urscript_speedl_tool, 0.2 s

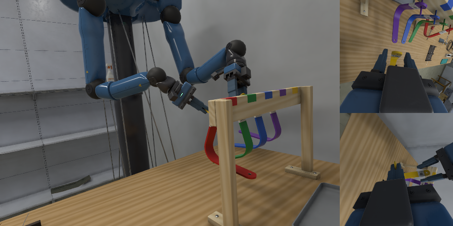R 127 94 775, 78 62 -2, 62 -78 -11, 4. L 227 62 686, -18 83 -53, -71 -48 -51, 48. Base. Camera 1078, -1 12 99, 100 9 0

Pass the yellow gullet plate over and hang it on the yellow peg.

speedl(in_tool([0.000, 0.000, 0.000, 0.00, 0.00, 0.00]), a=5) # right
rq_move(255) # right
speedl(in_tool([0.000, -0.002, 0.011, 0.00, 0.00, 0.00]), a=5) # left
rq_move(126) # left
set_base([0.000, 0.000, 0.00])
